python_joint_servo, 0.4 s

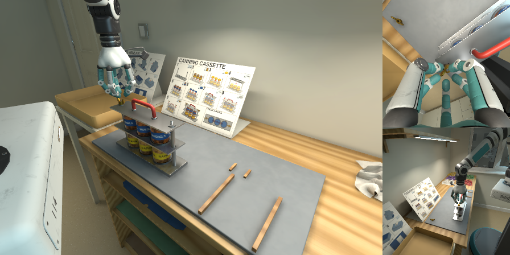R joints -58 25 107 0 48 -143, 332 439 1034, 0 0 -100, -93 -36 0, 27, tips 0 -23 145, 21 -7 144, 12 17 144, -13 17 144, -20 -7 144. Torso joints 753. Base. Camera 227 -247 1252, 43 76 -48, 87 -49 -1
arm.servo_j([-1.016, 0.432, 1.859, -0.001, 0.846, -2.497])
arm.gripper.move(0.027)
arm.move_thumb(0.000, -0.023, 0.145)
arm.move_index(0.021, -0.007, 0.144)
arm.move_middle(0.012, 0.017, 0.144)
arm.move_ring(-0.013, 0.017, 0.144)
arm.move_little(-0.020, -0.007, 0.144)
torso.move(0.753)
base.move(0.000, 0.000, 0.000)

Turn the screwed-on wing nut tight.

arm.servo_j([-1.016, 0.445, 1.861, -0.001, 0.832, -2.512])
arm.gripper.move(0.038)
arm.move_thumb(0.000, -0.027, 0.147)
arm.move_index(0.026, -0.008, 0.147)
arm.move_middle(0.016, 0.022, 0.147)
arm.move_ring(-0.016, 0.022, 0.147)
arm.move_little(-0.026, -0.008, 0.146)
